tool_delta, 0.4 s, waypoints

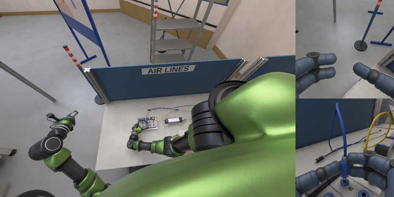R -9 870 330, 70 5 71, 71 -11 -69, 7, tips 0 -13 127, 12 11 129, -12 11 131. L -485 549 222, -63 57 52, 63 0 77, 24, tips 0 21 129, 12 -20 130, -12 -20 130. Base. Camera 949, 0 84 55, 100 0 0

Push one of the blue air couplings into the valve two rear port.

R497501501500500500493t500512493i500490495m500488494 L500500500500500500501t500500500i500500500m500500500 B500500500
